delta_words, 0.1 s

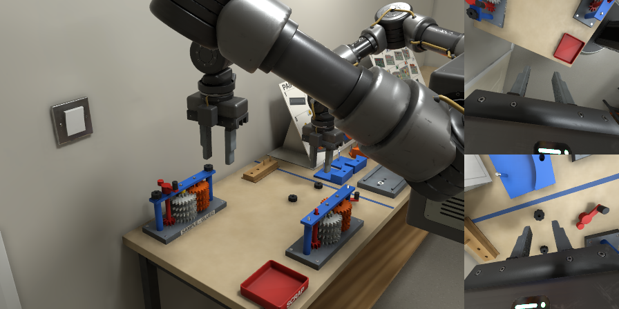R 251 609 1211, 0 100 -1, 73 -1 -69, 38. L -33 389 828, 0 100 0, 87 0 -50, 41. Base. Camera 1487, -1 42 91, 100 2 0

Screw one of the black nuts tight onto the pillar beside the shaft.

R down 21 away 7 tipaway 1 L left 1 tipaway 0 open 1
